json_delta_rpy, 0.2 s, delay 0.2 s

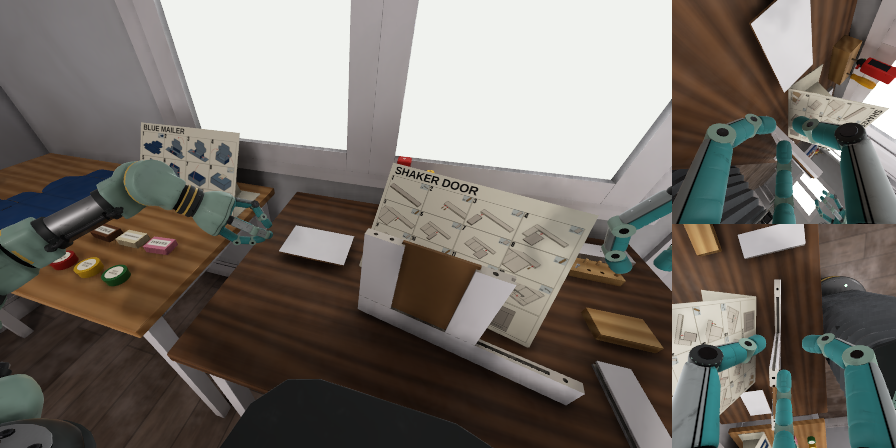R 382 -261 338, 0 0 -100, -75 66 0, 45, tips 0 -31 146, 27 16 146, -26 15 146. L 491 311 172, 40 -64 -65, 90 15 41, 23, tips 0 19 145, 16 -9 145, -18 -10 145. Base. Head 16 38. Camera 107 25 548, 75 22 -62, 28 -96 0

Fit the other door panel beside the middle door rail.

{"left": {"position": {"x": 22.7, "y": 11.5, "z": -34.5}, "rotation": {"roll": 6.3, "pitch": -13.2, "yaw": -6.0}, "grip": 0.21, "thumb": {"thumb_x": 0.0, "thumb_y": 3.0, "thumb_z": 1.1}, "index": {"index_x": 3.8, "index_y": -2.3, "index_z": 1.6}, "middle": {"middle_x": -3.3, "middle_y": -2.4, "middle_z": 2.2}}}
